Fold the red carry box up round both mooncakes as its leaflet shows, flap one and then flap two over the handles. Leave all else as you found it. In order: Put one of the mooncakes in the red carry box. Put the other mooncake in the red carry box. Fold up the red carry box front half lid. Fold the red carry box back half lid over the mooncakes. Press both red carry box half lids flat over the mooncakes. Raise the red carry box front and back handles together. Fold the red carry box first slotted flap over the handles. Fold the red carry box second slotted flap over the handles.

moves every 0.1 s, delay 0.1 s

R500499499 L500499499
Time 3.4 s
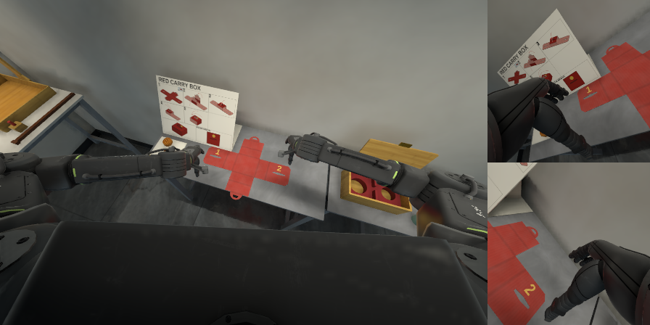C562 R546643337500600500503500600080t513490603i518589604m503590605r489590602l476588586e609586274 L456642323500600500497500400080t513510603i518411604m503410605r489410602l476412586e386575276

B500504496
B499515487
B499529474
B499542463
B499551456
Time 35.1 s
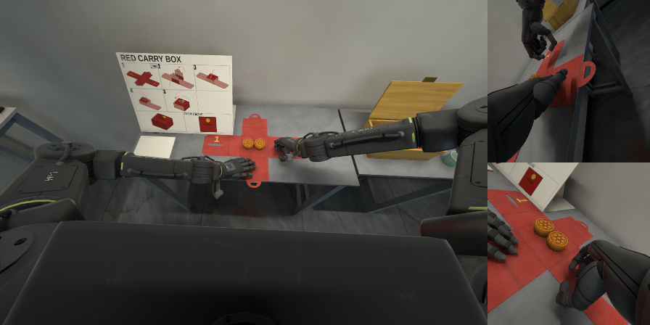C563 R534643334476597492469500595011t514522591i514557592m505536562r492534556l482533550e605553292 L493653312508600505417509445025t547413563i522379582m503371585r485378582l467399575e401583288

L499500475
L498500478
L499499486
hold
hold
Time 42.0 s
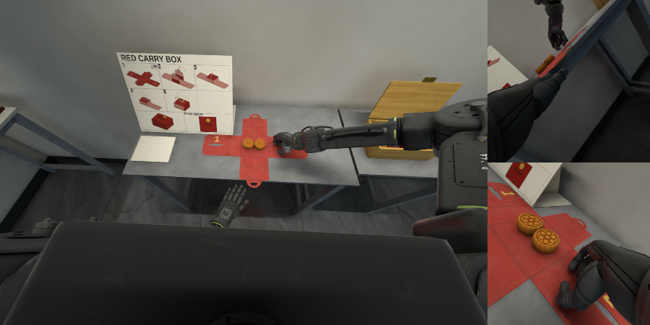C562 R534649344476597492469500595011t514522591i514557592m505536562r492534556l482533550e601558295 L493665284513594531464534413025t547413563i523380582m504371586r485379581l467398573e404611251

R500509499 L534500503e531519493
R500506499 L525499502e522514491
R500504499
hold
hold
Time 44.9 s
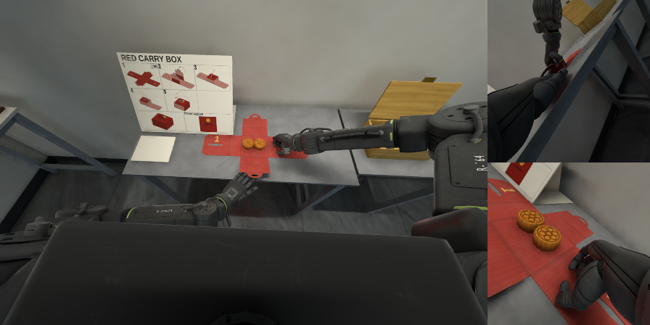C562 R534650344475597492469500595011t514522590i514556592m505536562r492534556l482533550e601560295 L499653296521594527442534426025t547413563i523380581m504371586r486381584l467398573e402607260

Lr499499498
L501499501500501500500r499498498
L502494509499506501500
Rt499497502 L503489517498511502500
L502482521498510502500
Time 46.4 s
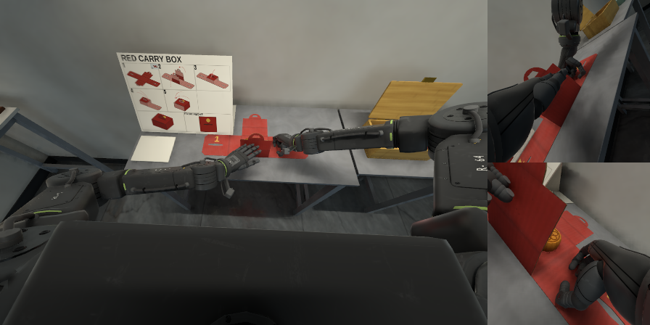C562 R534651344476597492469500595012t514522590i514557591m505536562r492534556l482533550e601560295 L500640319521595522434530431025t547413563i523380581m504371586r486378581l467398573e401596279

Lr499500501l500498498
hold
Ri499501501
Rt499497502 Lr500500499l500499498
Lr500500499
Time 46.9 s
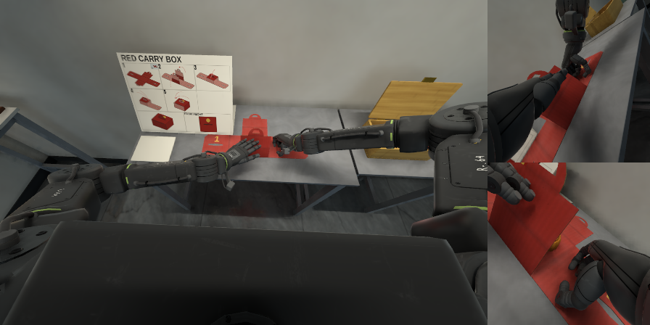C562 R534650344475597492469500595012t514522591i514557592m505536562r492534556l482533550e601560295 L500640323521595522434531431025t547413563i523380581m504371586r485378582l467396571e402595281

L500500493
L500500481r500501501l500499499
L499501471
L497503466e493506485
L494507466l499499498e492505483
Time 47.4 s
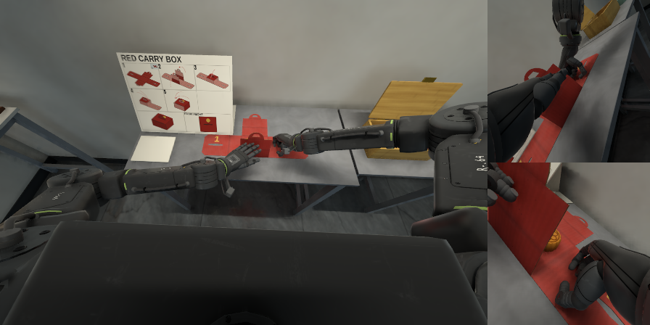C562 R534650344475597492469500595012t514522591i514557592m505536562r492534556l482533550e601560295 L500640317522595522434531431025t547413563i523380581m504371586r485378582l467396572e402596278

L491512467
R500500499 L481513472500501500500
R500494498 L466510480499503501500l500499499
R500485498 L450506490498506502500
R500475498 L439502496497510503500
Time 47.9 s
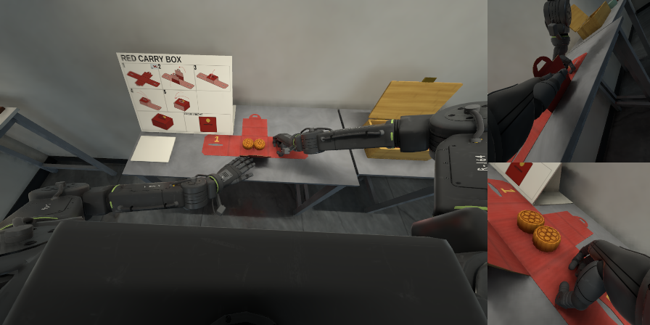C562 R534650344476597492469500595014t514520592i514558593m505536562r492534556l482533550e601560295 L492644306521595521433530432025t547413563i523380581m504371586r485379582l466397572e395596269

R498470504500501499500t500501499i500499499e502479501 L442501505496512505500l500499498
R496472515501504497500t500502498e497486504 L453500515495512506500
R492478530501507495500e486491512 L468500525495510506500
R488484546502510492500e470492523 L479500532495508506500l500499499
R484489557502512491500e456497530 L486500534495506505500l500499499
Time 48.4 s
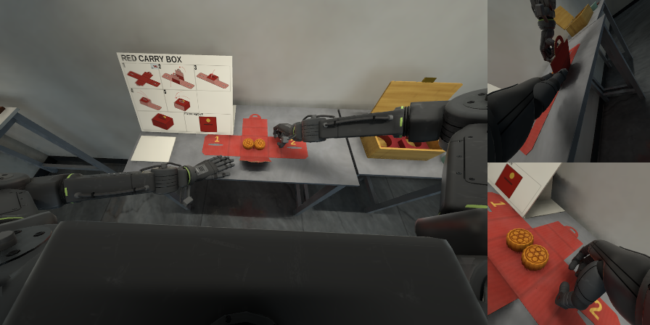C562 R533639350479598494474500597013t514521591i514557592m505536562r492534556l482533550e601553296 L472645310517598513421521443025t547413563i523380581m504371586r485379582l467397572e382577267

R482492563502514490500e450504530 L489499534496506505500
R478497563502515489500e441509529 L493500533497506505500l499499498
R472504560502514489500e431516527 L498503533497506505500
R464510555502513490500e423526522 L504505534498506505500
R457517550502512491500e415539513 L509508533498505504500l500499499
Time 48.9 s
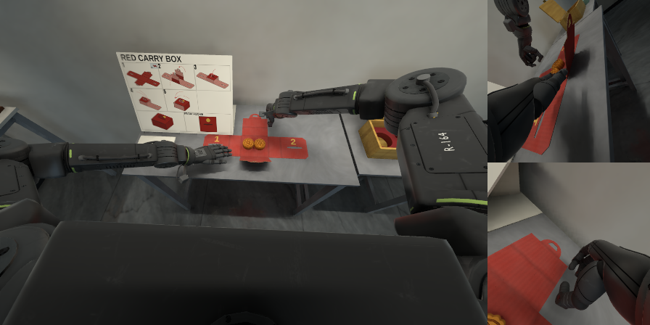C562 R524638376493600498493501600013t514521591i514557592m505536562r492534556l482533550e580554307 L469646323511599506415512449025t547413563i523380581m504371586r485379582l466397572e386567279

R462518536501510493500 L510507526499504503500l500499499
R476512519 L507504515
R490505506 Ll500499498
R498500500502501499500 L502499500
hold
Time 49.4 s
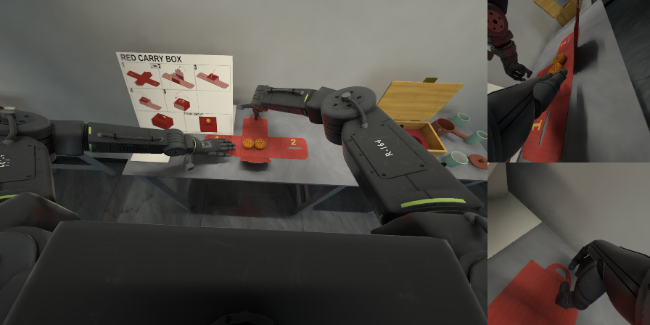C563 R513643387500600499503501600012t514521591i514557592m505536562r492534556l482533550e555566310 L471648332508600504412509453025t547413563i523380581m504371586r485379582l466397572e394563291

R500500499 Ll500499499
Ll500499499
L501500499
Ll500499498
hold
R502499498 L502499498
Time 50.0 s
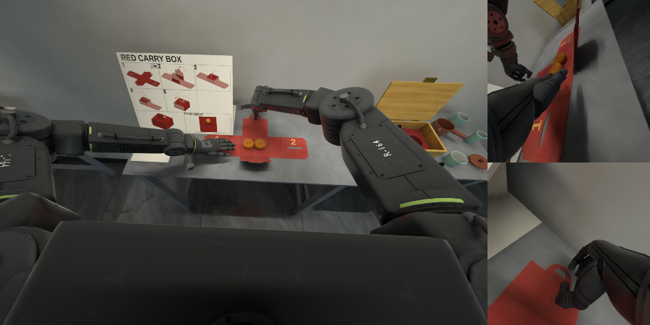C563 R512644387500600500503500600012t514521591i514557592m505536562r492534556l482533550e554566310 L471648332508600504412509453025t547413563i523380581m504371586r485379582l467397572e394563291

L503499497l500499499
hold
hold
R501498498 Ll499499498
hold
hold
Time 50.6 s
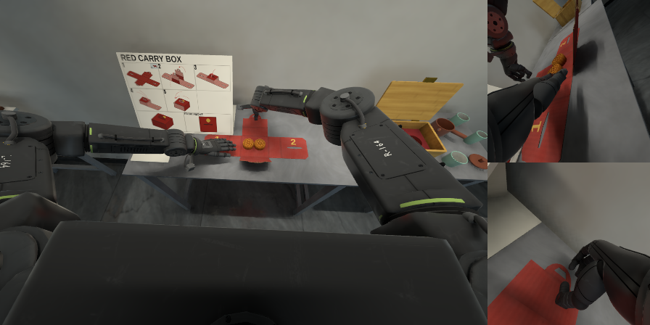C563 R513644387500600500503500600012t514521591i514557592m505536562r492534556l482533550e554566310 L472648331508600504412509453025t547413563i523380581m504371586r485379582l467396571e394563291

Ll500499499
Ll500499499 B506500500
B516500500
Ll500499498 B522500500
R501503502 B519500500
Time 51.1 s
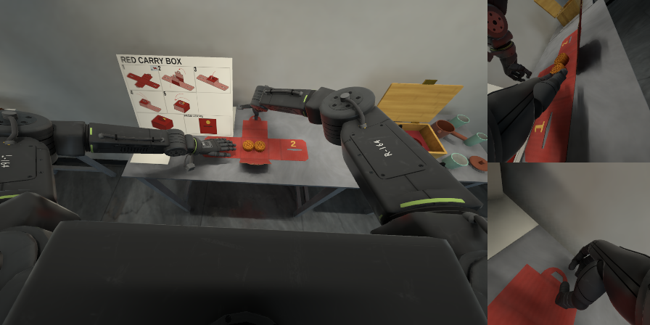C562 R513643388501600500503500600012t514521591i514557592m505536562r492534556l482533550e554566310 L472648332508600504412509453025t547413563i523380581m504371586r485379582l466396571e394563291

hold
Ll500499499
Ll500499499
hold
Ll500499498
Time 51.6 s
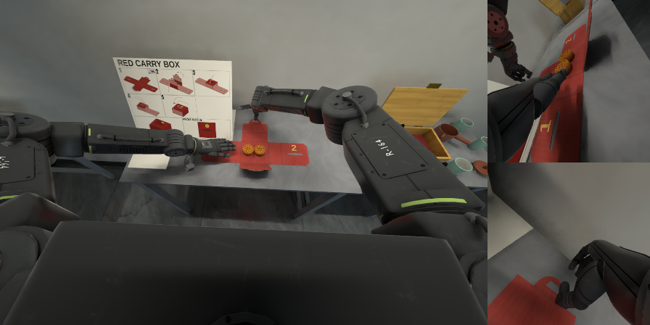C562 R513643387500600500503500600012t514521591i514557592m505536562r492534556l482533550e555566311 L472648332508600504412509453025t547413563i523380581m504371586r485379582l467396571e394564292

hold
hold
Ll499499499
hold
hold
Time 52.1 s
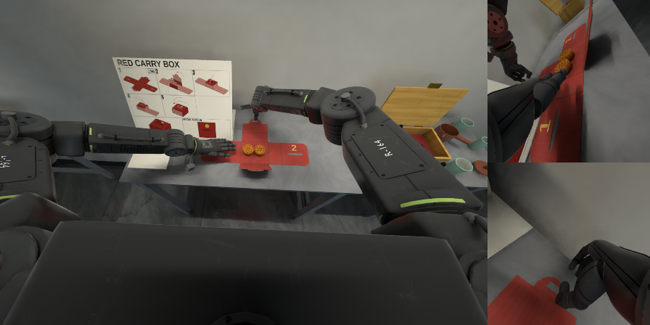C563 R513643387500600500503500600012t514521591i514557592m505536562r492534556l482533550e555566310 L472648331508600504412509453025t547413563i523380581m504371586r485379582l467397572e394563291

Ll500499499
hold
hold
R501508498 L501502499
R501516499 L500505499
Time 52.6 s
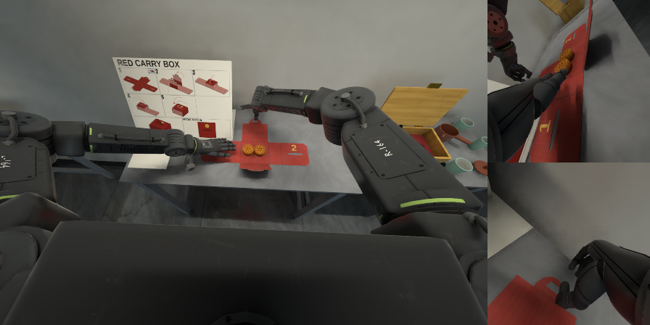C563 R513644387500600500503500600012t514521591i514557592m505536562r492534556l482533550e554566310 L472648331508600504412509453025t547413563i523380581m504371586r485379582l466396570e394563291

R501519499 L500507499
R501516499 L500508499
R501510498 L501508499
R501506498 L501507499
L501505498
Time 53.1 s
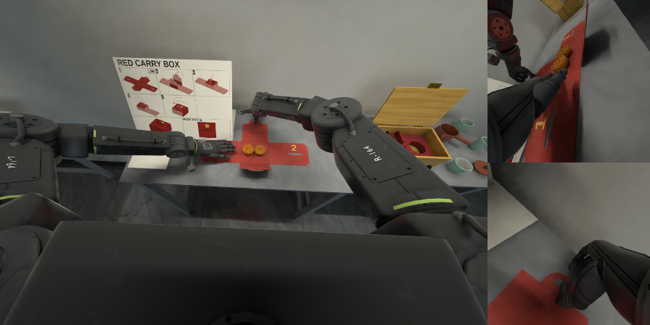C563 R513650387500600500503500600012t514521591i514557592m505536562r492534556l482533550e551571309 L472651332508600504412509453025t547413563i523380581m504371586r485379582l466396570e395565291

hold
hold
Rt501501500
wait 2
Rt501504500i501495500
Rt500504500
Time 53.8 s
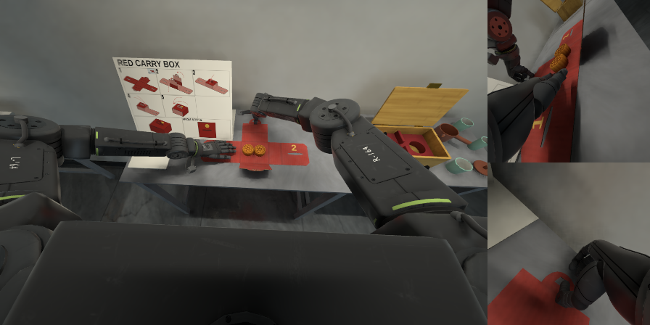C562 R513651387500600500503500600011t514522590i514557592m505536562r492534556l482533550e551572309 L472652332508600504412509453025t547413563i523380581m504371586r485379582l466396570e395566291

Ri501495500
Rt500502500i500495500
Rt500502500i500495500 L501499499
Ri500495500
Rt500502500i501495500
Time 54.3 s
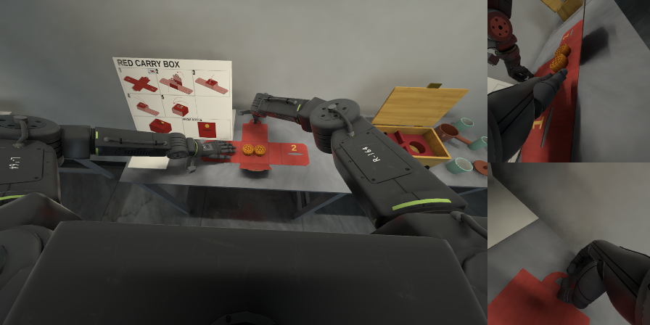C563 R513651387500600500503500600002t515527590i515549591m505536562r492534556l482533550e551572308 L472652332508600504412509453025t547413563i523380581m504371586r485379582l466396570e395566291

Rt500503500i501495500
Rt500504500i501496500
Rt500501499i500499499r500500499
Rt500504497i500497497m500500498r500500498l500500498
Ri500496497m500500497r500500497
R501498498501500501500t501506498i501495498l501500498
